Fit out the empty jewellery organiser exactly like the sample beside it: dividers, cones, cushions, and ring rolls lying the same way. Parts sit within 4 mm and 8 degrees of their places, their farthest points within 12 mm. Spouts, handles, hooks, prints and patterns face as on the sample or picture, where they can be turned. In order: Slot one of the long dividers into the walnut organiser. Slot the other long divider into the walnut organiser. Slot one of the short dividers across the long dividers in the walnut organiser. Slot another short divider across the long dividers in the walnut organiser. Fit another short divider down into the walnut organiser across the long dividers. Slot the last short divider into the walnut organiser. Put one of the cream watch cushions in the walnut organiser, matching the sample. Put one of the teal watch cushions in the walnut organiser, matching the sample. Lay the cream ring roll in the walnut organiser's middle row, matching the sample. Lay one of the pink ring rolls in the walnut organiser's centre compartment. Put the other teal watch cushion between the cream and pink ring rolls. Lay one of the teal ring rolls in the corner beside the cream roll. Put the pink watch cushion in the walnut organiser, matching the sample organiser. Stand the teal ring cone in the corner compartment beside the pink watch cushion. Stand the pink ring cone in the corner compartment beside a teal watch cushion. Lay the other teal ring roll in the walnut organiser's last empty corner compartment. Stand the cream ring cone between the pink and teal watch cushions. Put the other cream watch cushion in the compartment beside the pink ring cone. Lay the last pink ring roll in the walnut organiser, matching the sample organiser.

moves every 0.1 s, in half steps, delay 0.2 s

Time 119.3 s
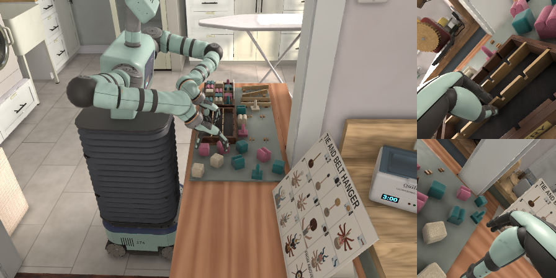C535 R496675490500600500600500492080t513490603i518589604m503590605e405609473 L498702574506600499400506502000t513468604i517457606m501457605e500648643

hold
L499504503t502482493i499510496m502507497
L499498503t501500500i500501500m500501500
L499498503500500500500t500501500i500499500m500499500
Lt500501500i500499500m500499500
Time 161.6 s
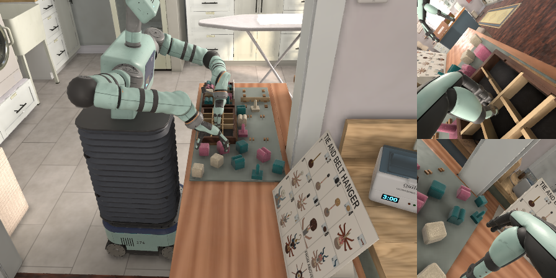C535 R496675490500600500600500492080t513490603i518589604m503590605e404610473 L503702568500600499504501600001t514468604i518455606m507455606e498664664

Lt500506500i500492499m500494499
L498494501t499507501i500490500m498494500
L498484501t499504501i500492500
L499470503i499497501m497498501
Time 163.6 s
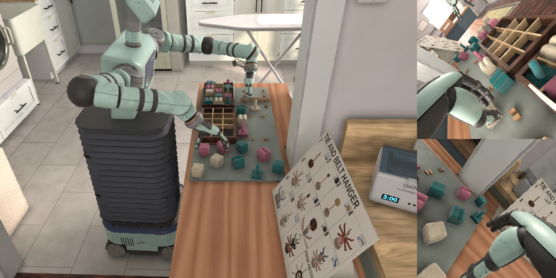C535 R496675490500600500600500492080t513490603i518589604m503590605e404609473 L542692620500600499505501600016t513475604i518446605m504446605e493655693

L523512534
L510514516502500499500
L502508506
hold
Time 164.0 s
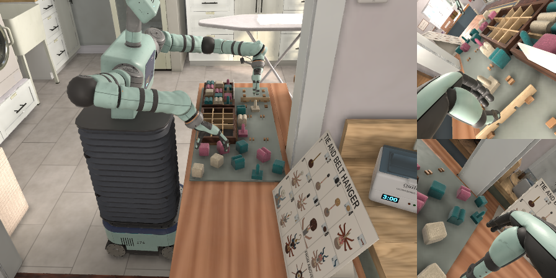C535 R496675490500600500600500492080t513490603i518589604m503590605e404609473 L552695632500600499505501600016t513475604i518446605m504446605e493655693

hold
L496498501
hold
L498502501
L497508499
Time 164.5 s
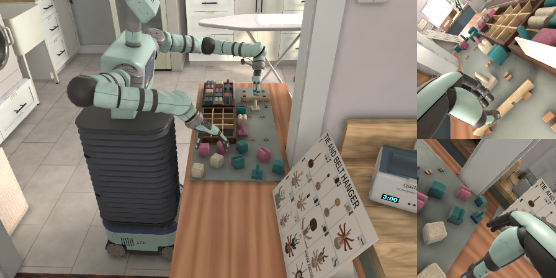C535 R496675490500600500600500492080t513490603i518589604m503590605e404609473 L552696633501600500505500600016t513475604i518446605m504446605e493656692

L497516499
L497526499
L497526499t500495500i500504500m500505500
L498518501501500502500
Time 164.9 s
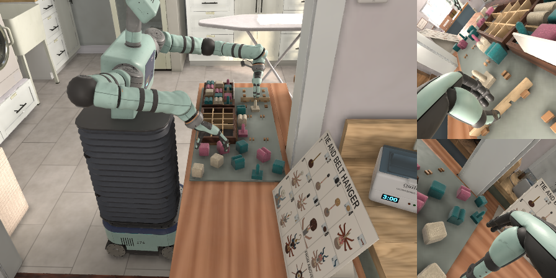C535 R496675490500600500600500492080t513490603i518589604m503590605e404609473 L552700632500600500505500600016t513475604i518446605m504446605e493657692

L498508501t500495500i500504500m500505500
Lt500495500i500504500m500505500
L496498501t500496500i500504500m500505500
Lt500495500i500505500m500505500
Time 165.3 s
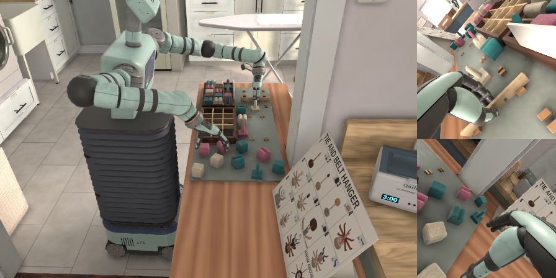C535 R496675490500600500600500492080t513490603i518589604m503590605e404609473 L552704632499600500505500600007t513470604i518450605m504451605e493660690

Lt500500499i500505500m500501500
Li500505500
L498492501t500494498i499502499m500502499
L498478501t501490497i499503498m500504498
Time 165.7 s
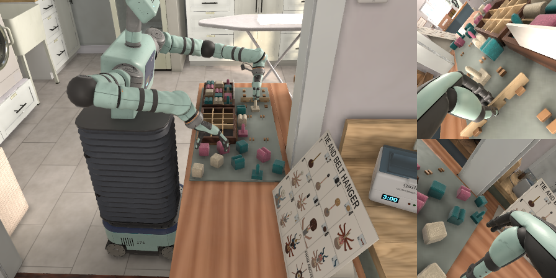C535 R496675490500600500600500492080t513490603i518589604m503590605e404609473 L552704632500600500505500600002t513469605i518455606m503454606e492660691

L499458503
L499436503
L495422498t501493498i500504498
L490416491502500499500
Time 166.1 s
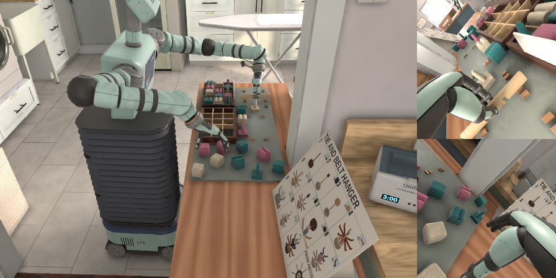C535 R496675490500600500600500492080t513490603i518589604m503590605e404609473 L552697632500600500505500600001t513468604i518454605m503455605e493657691

L479426471504500501500
L460448440504500501500
L448474421506500500500
L444494414506500500500
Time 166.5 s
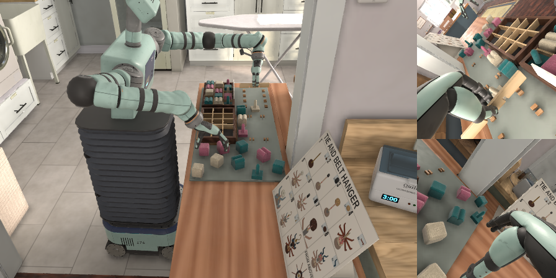C535 R496675490500600500600500492080t513490603i518589604m503590605e404609473 L549681627500600503505497600001t513468604i518454605m503455605e495649692

L441506411506500500500
L441512413506500500500
L442514414506500500500
L442512414504502501500
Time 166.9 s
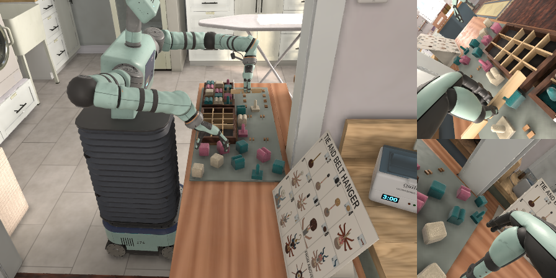C535 R496675490500600500600500492080t513490603i518589604m503590605e404609473 L536681608500600509504491600001t513468604i518454605m503455605e497647686

L442512414504502501500
L442512414506500500500
L441512413506500500500
L444512414506500500500
